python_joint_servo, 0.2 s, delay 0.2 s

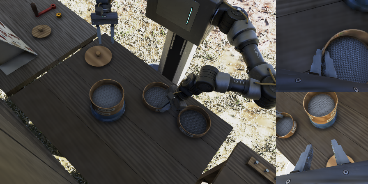R joints 117 39 -87 127 -69 4 -42, 497 -133 1059, 38 39 -84, 72 -70 0, 44. L joints 88 52 -94 127 -60 -23 -57, 508 223 854, 42 -31 -85, -59 -81 0, 5. Torso joints 643. Camera 985 360 1763, -45 -27 -85, -61 79 7
right.servo_j([2.034, 0.682, -1.525, 2.208, -1.207, 0.075, -0.729])
right.gripper.move(0.044)
left.servo_j([1.536, 0.906, -1.635, 2.220, -1.049, -0.401, -1.002])
left.gripper.move(0.005)
torso.move(0.643)

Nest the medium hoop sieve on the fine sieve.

right.servo_j([2.034, 0.684, -1.525, 2.210, -1.207, 0.075, -0.728])
left.servo_j([1.579, 0.903, -1.622, 2.236, -1.086, -0.367, -0.960])
left.gripper.move(0.000)
